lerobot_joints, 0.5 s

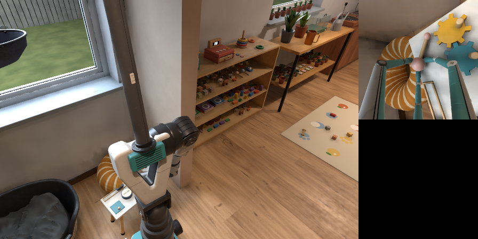R joints 30 4 -54 44 -24 -54 -70, 623 -172 278, 45 -35 -82, -59 58 -57, 34, tips 0 -23 199, 21 12 200, -20 12 200. Torso joints 194. Base. Camera -498 201 1726, 65 -43 -63, -55 -84 0
{"j1.pos": 29.9, "j2.pos": 4.2, "j3.pos": -53.7, "j4.pos": 44.2, "j5.pos": -23.7, "j6.pos": -54.3, "j7.pos": -70.4, "grip.pos": 20, "thumb_x.pos": 0.0, "thumb_y.pos": -23.3, "thumb_z.pos": 199.1, "index_x.pos": 20.8, "index_y.pos": 12.3, "index_z.pos": 199.6, "middle_x.pos": -20.2, "middle_y.pos": 11.8, "middle_z.pos": 199.7, "t1.pos": 194.2, "forward.pos": 0.0, "left.pos": 0.0, "turn_left.pos": 0.0}

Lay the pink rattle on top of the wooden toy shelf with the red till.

{"j1.pos": 29.7, "j2.pos": 4.3, "j3.pos": -53.6, "j4.pos": 44.9, "j5.pos": -24.0, "j6.pos": -54.9, "j7.pos": -70.4, "grip.pos": 11, "thumb_x.pos": 0.0, "thumb_y.pos": -8.9, "thumb_z.pos": 194.6, "index_x.pos": 2.1, "index_y.pos": 1.4, "index_z.pos": 193.1, "middle_x.pos": -1.8, "middle_y.pos": 1.0, "middle_z.pos": 193.2, "t1.pos": 197.3, "forward.pos": 0.0, "left.pos": 0.1, "turn_left.pos": 0.0}
